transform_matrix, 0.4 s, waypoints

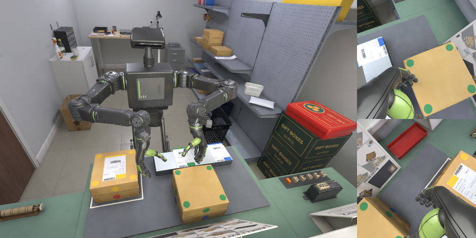R 578 -36 1000, 22 65 -73, 23 -76 -61, 80, tips 15 -1 124, 21 94 125, 4 95 126, -13 95 121, -27 96 107. L 554 133 1002, 36 -57 -74, -1 -80 60, 80, tips 15 1 124, 21 -94 126, 4 -94 125, -13 -95 122, -28 -96 107. Base. Camera 1087 -100 1612, -79 23 -57, 24 97 6
right matrix: 0.948 0.235 0.215 0.578 0.039 -0.756 0.653 -0.036 0.316 -0.611 -0.726 1.000; gripper: 0.080; thumb: 0.015 -0.001 0.124; index: 0.021 0.094 0.125; middle: 0.004 0.095 0.126; ring: -0.013 0.095 0.121; little: -0.027 0.096 0.107
left matrix: 0.931 -0.012 0.365 0.554 0.212 -0.797 -0.566 0.133 0.297 0.604 -0.740 1.002; gripper: 0.080; thumb: 0.015 0.001 0.124; index: 0.021 -0.094 0.126; middle: 0.004 -0.094 0.125; ring: -0.013 -0.095 0.122; little: -0.028 -0.096 0.107
base: 0.000 0.000 0.000

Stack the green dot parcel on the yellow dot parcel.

right matrix: 0.902 0.309 0.301 0.641 0.034 -0.746 0.665 0.053 0.431 -0.590 -0.683 0.986; thumb: 0.015 -0.001 0.125; index: 0.021 0.095 0.125; middle: 0.004 0.094 0.126
left matrix: 0.903 -0.244 0.353 0.632 0.038 -0.774 -0.633 0.249 0.427 0.585 -0.689 0.984; thumb: 0.015 0.000 0.125; index: 0.021 -0.095 0.126; middle: 0.004 -0.094 0.126; ring: -0.013 -0.094 0.122
